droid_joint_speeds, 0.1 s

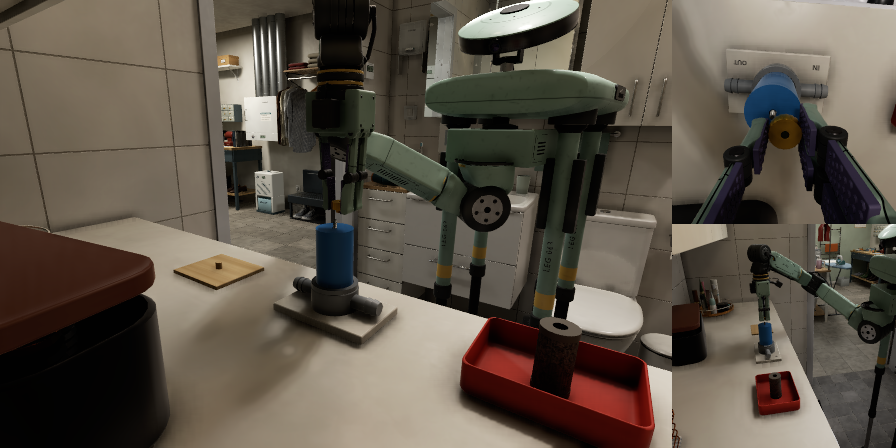R joints 49 114 -64 85 -66 115 -144, 703 -7 191, 0 1 -100, -20 98 1, 25. Torso joints 601. Base. Camera 1092 362 297, -69 -67 -26, -70 72 0

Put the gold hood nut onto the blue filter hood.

[0.01, 0.02, -0.01, 0.00, 0.01, 0.04, -0.10, 0.84, -0.002, 0.000, 0.000, 0.00]
